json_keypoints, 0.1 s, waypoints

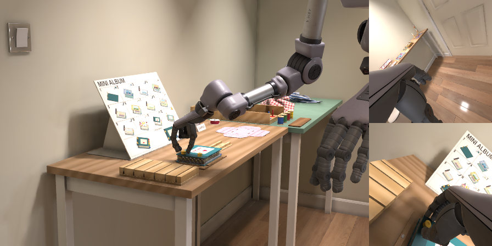R 376 -470 53, 2 -5 -100, 56 -83 5, 21, tips 15 29 124, 22 65 125, 5 65 125, -11 40 65, -27 37 59. L 593 425 239, 0 0 -100, -100 0 0, 96, tips 15 12 123, 26 -105 124, 5 -106 125, -16 -106 122, -40 -102 103. Base. Camera 1124 891 439, -47 -86 -19, -88 48 1
{"right": {"points": [373.5, -464.7, 172.7, 364.8, -453.1, 51.8, 387.9, -487.3, 54.0], "thumb": [15.2, 28.7, 124.4], "index": [22.1, 64.8, 125.3], "middle": [5.0, 65.1, 125.1], "ring": [-11.3, 40.3, 65.5], "little": [-27.0, 37.3, 58.8]}, "left": {"points": [592.7, 425.4, 359.3, 534.6, 425.3, 239.3, 650.6, 425.3, 239.2], "thumb": [15.0, 12.0, 123.1], "index": [25.9, -105.4, 124.4], "middle": [5.0, -106.2, 125.3], "ring": [-16.1, -106.3, 121.7], "little": [-39.7, -102.0, 103.2]}, "base": [0.0, 0.0, 0.000]}

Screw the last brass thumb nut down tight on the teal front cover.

{"right": {"points": [368.6, -468.0, 173.7, 355.3, -463.8, 52.8, 394.3, -477.2, 55.1], "thumb": [14.3, 28.7, 124.4], "index": [21.6, 64.9, 125.3], "middle": [5.0, 65.3, 125.1], "ring": [-11.5, 40.3, 66.0], "little": [-27.2, 37.2, 59.0]}, "left": {"points": [592.8, 424.6, 358.4, 534.8, 424.6, 238.4, 650.8, 424.6, 238.4]}, "base": [-0.3, -1.0, 0.000]}
